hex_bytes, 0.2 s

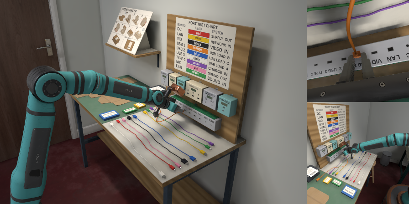R 148 692 1318, 67 57 47, -57 0 82, 16. Base. Camera 781, 0 44 90, 100 1 0

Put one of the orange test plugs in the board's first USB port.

7DD7FD834800800800FFF800800800
